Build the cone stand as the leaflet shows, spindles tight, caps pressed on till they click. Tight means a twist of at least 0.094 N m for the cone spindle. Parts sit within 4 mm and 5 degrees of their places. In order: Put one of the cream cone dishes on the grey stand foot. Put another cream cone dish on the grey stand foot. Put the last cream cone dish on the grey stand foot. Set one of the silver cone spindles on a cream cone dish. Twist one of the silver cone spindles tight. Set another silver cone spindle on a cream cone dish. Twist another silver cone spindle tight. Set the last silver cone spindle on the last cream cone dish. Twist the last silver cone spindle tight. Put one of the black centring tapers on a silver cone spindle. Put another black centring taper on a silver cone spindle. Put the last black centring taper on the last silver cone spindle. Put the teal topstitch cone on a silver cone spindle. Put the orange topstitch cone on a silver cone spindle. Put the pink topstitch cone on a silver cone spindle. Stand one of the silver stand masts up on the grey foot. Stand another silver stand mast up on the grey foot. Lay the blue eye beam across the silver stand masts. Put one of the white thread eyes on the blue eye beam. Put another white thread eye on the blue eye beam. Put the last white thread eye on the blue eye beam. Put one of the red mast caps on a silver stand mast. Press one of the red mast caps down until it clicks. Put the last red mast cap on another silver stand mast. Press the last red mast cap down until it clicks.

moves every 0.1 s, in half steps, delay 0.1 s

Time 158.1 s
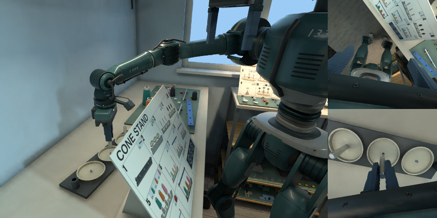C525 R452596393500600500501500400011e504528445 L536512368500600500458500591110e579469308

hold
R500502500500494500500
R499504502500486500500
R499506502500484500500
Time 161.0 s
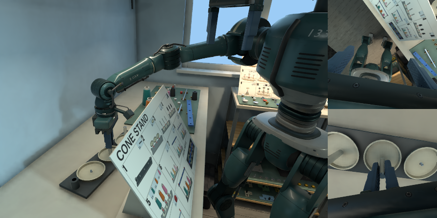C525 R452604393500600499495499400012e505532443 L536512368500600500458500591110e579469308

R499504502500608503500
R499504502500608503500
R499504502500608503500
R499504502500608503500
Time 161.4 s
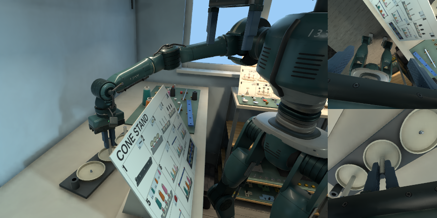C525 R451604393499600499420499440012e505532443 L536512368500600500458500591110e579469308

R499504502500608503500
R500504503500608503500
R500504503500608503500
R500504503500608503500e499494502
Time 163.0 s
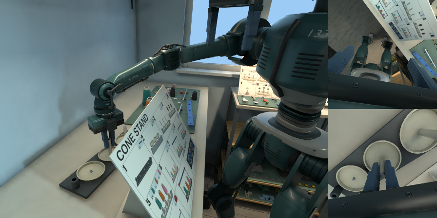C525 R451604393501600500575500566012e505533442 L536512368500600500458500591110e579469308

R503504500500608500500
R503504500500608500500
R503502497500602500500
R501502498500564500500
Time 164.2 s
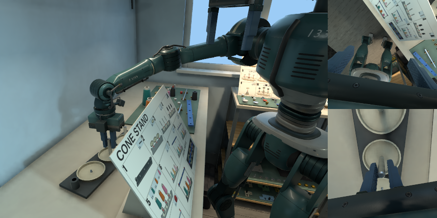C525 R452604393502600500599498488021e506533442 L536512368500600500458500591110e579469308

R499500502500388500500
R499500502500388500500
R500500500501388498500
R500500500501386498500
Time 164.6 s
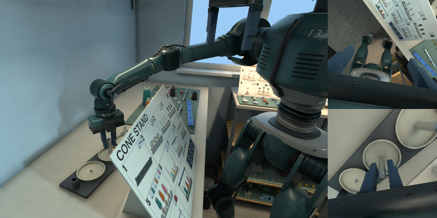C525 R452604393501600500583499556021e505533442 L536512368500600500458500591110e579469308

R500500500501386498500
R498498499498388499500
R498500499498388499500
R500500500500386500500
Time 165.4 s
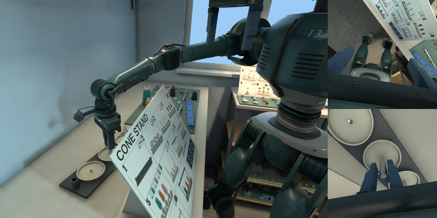C525 R451604393499600501428499570021e505532442 L536512368500600500458500591110e579469308

R500500500498388499500
R500500500500388497500
R500500500501386498500
R498500499501386498500
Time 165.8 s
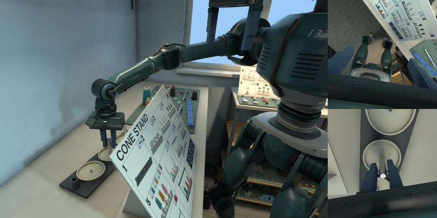C525 R451604393499600500400499495021e505532443 L536512368500600500458500591110e579469308

R500500500501386498500
R501500498498388499500
R501500498498388499500
R500500500501386498500
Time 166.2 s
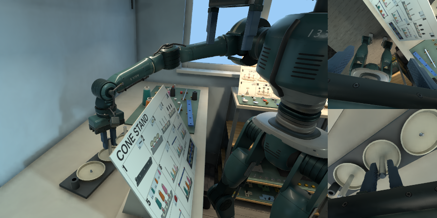C525 R451604393499600499429498429021e505532444 L536512368500600500458500591110e579469308

R500502500501396498500
R500500500501434498500
R500500500500476500500
R500500500
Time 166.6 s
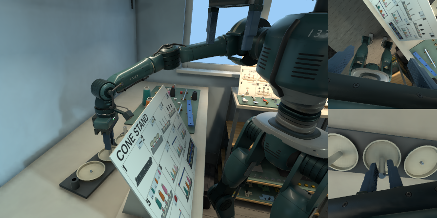C525 R451604393500600499493499400021e505532443 L536512368500600500458500591110e579469308

R500500500500500500479
hold
hold
hold
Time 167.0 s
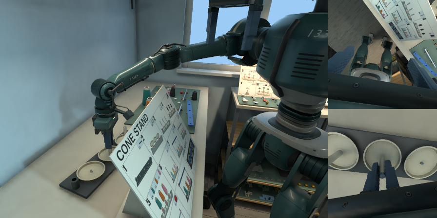C525 R451604393500600499493499400012e505532443 L536512368500600500458500591110e579469308

R500500497500508500500
R500500497499546502500
R500500497499588502500
R500500497499610502500
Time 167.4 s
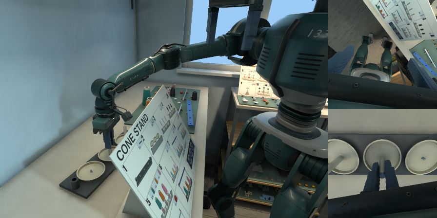C525 R451604393500600499471499404012e505532443 L536512368500600500458500591110e579469308

R498500499499612502500
R498500499500612503500
R500500500500614503500
R500500500500614503500
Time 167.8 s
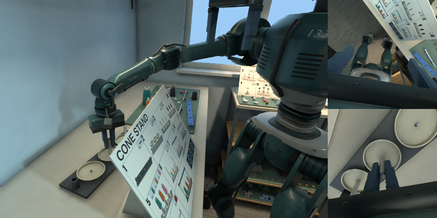C525 R451604393499600500410499457012e505532443 L536512368500600500458500591110e579469308

R500500500500612503500
R500500500500612503500
R500500500500614503500
R500500500502614504500
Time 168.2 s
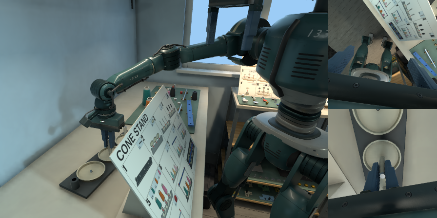C525 R451604393500600500407500538012e505533442 L536512368500600500458500591110e579469308

R501500498502614504500
R501500498502614504500
R501500498502614504500
R501498498502612504500e498494499
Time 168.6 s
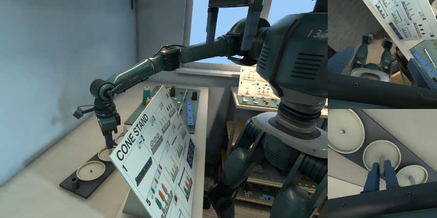C525 R451604393500600500466500594012e505533442 L536512368500600500458500591110e579469308

R503498500502612501500
R503498500502612501500
R503498500502612501500
R501498498502614501500
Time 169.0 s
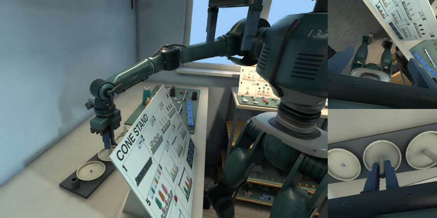C525 R451604393501600500547500588012e505533442 L536512368500600500458500591110e579470308

R503498497503614500500
R503498497503614500500
R503498497502612501500
R503498497500612500500
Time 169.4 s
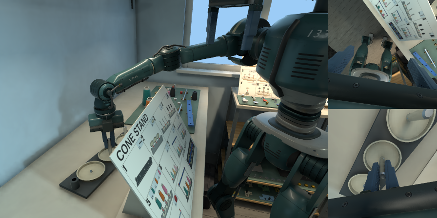C525 R451604393501600500597499524012e505533442 L536512368500600500458500591110e579470308

R503498497500604500500
R503498497500566500500
hold
R503498497498504499500
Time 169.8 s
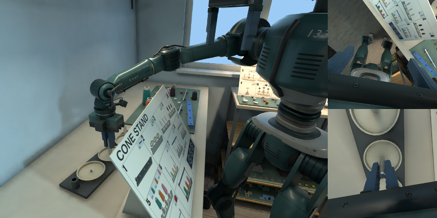C525 R451604393501600500593499464012e505533442 L536512368500600500458500591110e579470308

hold
R503498497500500500510
R503500497500498500509
R501500498498498499500
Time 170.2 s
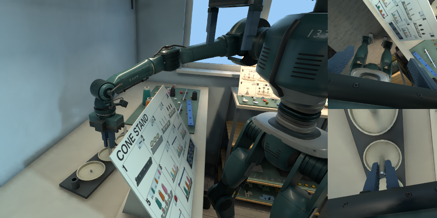C525 R451604393501600500593499463013e505533442 L536512368500600500458500591110e579470308

hold
R499502502500492500500
R500500500500456500500
R500500500501418498500
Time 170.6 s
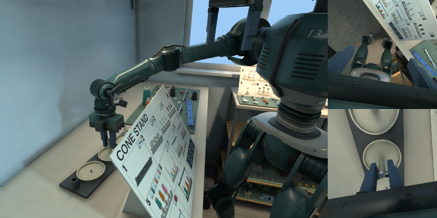C525 R452604393501600499594499466021e506533442 L536512368500600500458500591110e579470308

R500500500501400498500
R500500500501396498500
R499500502498396499500
R499500502498396499500
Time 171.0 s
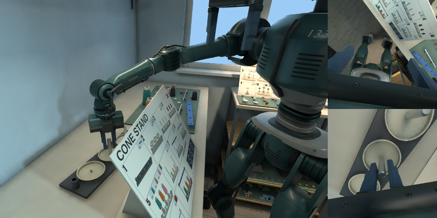C525 R452604393501600501591499541021e506533441 L536512368500600500458500591110e579470308

R500500500500396500500
R500500500501394498500
R499500502501396498500
R500498500500396500500
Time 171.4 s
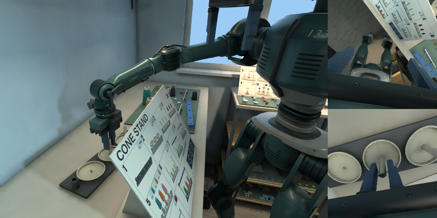C525 R451604393501600501537498593021e505533441 L536512368500600500458500591110e579470308

R500498500500396500500
R500500500500396500500
R498500499501396498500
R499500502501394498500
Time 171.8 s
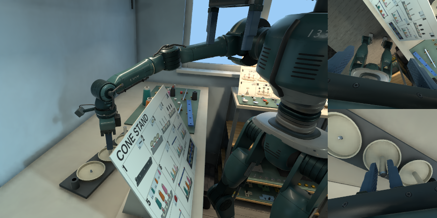C525 R452604393499600501462499592021e505533442 L536512368500600500458500591110e579470308

R500500500500396497500
R500500500500396497500
R500500500500396500500
R500500500500396500500
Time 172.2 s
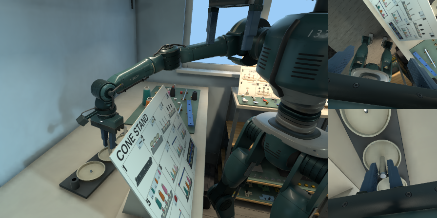C525 R451604393499600501408499540021e505532442 L536512368500600500458500591110e579470308

R500500500501396498500
R500500497500396497500
R498500499500394497500
R500500500500394500500
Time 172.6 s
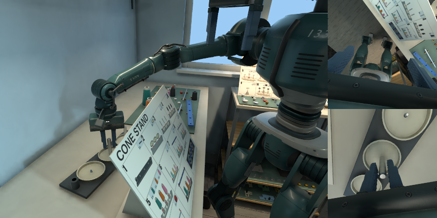C525 R451604393499600500403499474021e505532443 L536512368500600500458500591110e579470308

R501500498500396500500
R500500500501396498500
R500500500501396498500
R500500500500402497500
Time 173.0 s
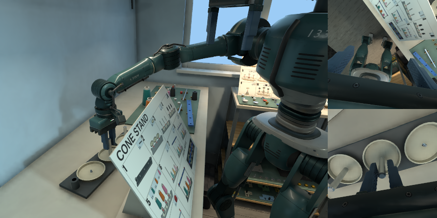C525 R451604393499600499458499409021e505532443 L536512368500600500458500591110e579470308

R500500500498438499500
R501500498500476500500
hold
R500500500500500500479
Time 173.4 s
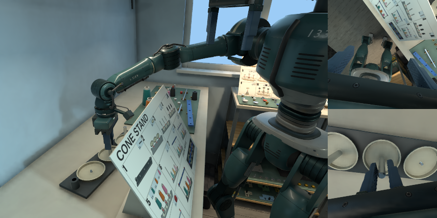C525 R451604393500600498494498400021e505532443 L536512368500600500458500591110e579470308

hold
hold
hold
R501500498500508500500
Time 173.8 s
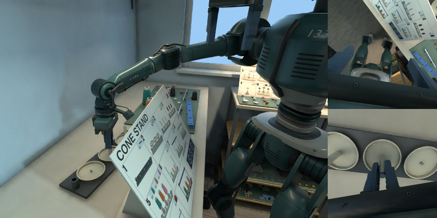C525 R451604393500600498494498400012e505532443 L536512368500600500458500591110e579470308

R501500498500546500500
R500500497500588500500
R500500497499608502500
R501500498500614503500
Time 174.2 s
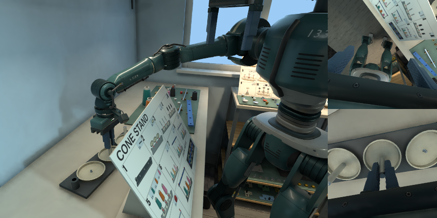C525 R451604393500600499453499412012e505532443 L536512368500600500458500591110e579470308

R501500498500614503500
R501500498500614503500
R501500498500612503500
R501500498500612503500
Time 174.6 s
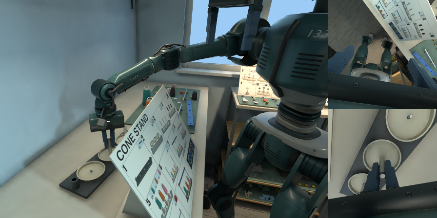C525 R451604393499600500403499477012e505532443 L536512368500600500458500591110e579470308

R501500498500612503500
R501500498500612503500
R501500498500612503500
R501500498502614504500e498494496
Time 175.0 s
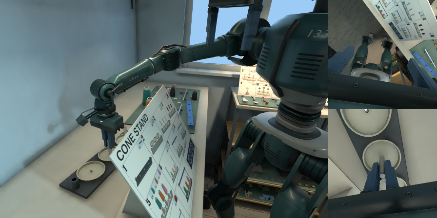C525 R451604393500600500417500556012e505533442 L536512368500600500458500591110e579470308

R501500498502614504500
R501500498502612504500
R501500498502612504500
R501500498503614503500
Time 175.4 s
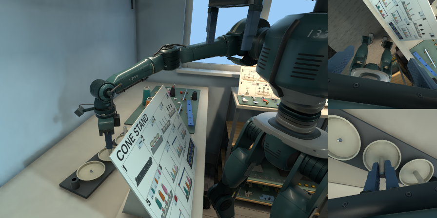C525 R451604393501600500486500599012e505532442 L536512368500600500458500591110e579470308

R501500498503614503500
R503500500502614501500
R503500500502614501500
R501500498503612500500
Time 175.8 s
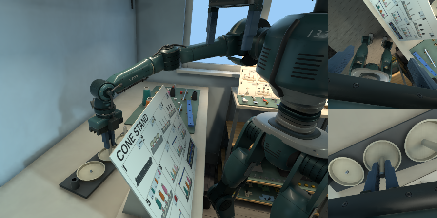C525 R451604393501600500556500583012e505533442 L536512368500600500458500591110e579470308

R503500497503612500500
R503500497502612501500
R503500497500612500500
R503500497500606500500
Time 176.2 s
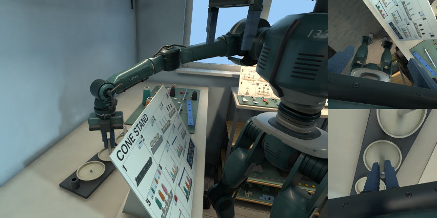C525 R451604393501600500600499504012e505533442 L536512368500600500458500591110e579470308

R503500497500566500500
R503500497500524500500
hold
hold
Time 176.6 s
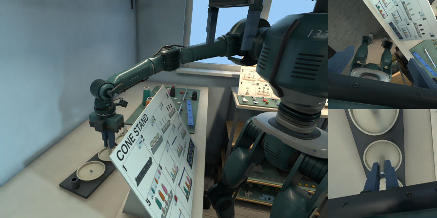C525 R451604393501600500593499464012e505533442 L536512368500600500458500591110e579470308

R501500498498498499510
R501500498498498499509
hold
R500502500
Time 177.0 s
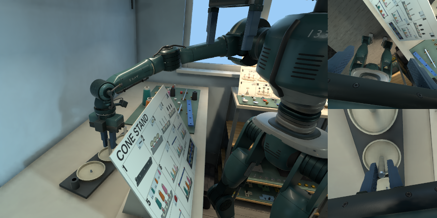C525 R452604393501600499593498464021e505533442 L536512368500600500458500591110e579470308

R500502500500494500500
R500500500500458500500
R499500502501418498500
R499500502501398498500
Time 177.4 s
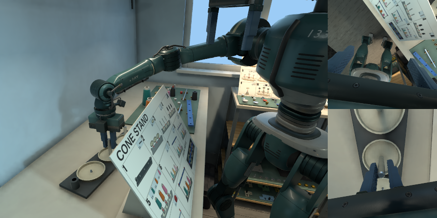C525 R452604393501600499599499485021e505533442 L536512368500600500458500591110e579470308

R500500500500396500500
R500498500500396500500
R499498502500396500500
R500500500501396498500
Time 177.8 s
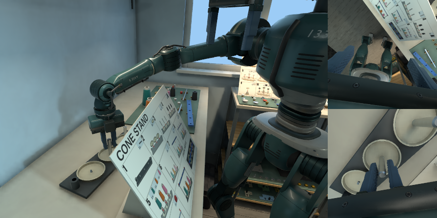C525 R452604393501600500582499558021e505533441 L536512368500600500458500591110e579470308

R500500500501396498500
R500500500500396500500
R499500502500396500500
R499500502501396498500
